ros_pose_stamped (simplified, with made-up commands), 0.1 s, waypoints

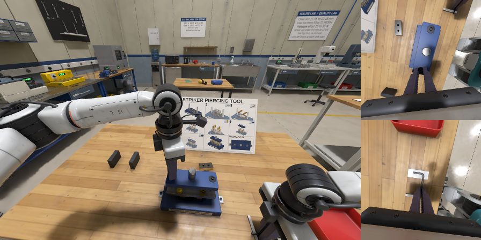R 323 -226 15, 0 0 -100, -100 -2 0, 5. L 412 66 143, 0 0 -100, -92 -38 0, 17. Base. Camera 160 10 500, 86 9 -51, 11 -99 0
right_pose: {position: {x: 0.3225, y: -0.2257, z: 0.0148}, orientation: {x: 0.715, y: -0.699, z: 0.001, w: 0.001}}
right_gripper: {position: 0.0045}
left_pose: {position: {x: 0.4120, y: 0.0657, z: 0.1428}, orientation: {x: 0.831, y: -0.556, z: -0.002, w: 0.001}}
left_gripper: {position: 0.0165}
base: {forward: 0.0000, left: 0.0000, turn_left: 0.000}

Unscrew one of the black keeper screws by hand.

right_pose: {position: {x: 0.3225, y: -0.2258, z: 0.0158}, orientation: {x: 0.715, y: -0.699, z: 0.001, w: 0.001}}
right_gripper: {position: 0.0255}
left_pose: {position: {x: 0.4122, y: 0.0658, z: 0.1426}, orientation: {x: 0.835, y: -0.550, z: -0.002, w: 0.000}}
left_gripper: {position: 0.0000}
base: {forward: -0.0002, left: -0.0001, turn_left: -0.001}
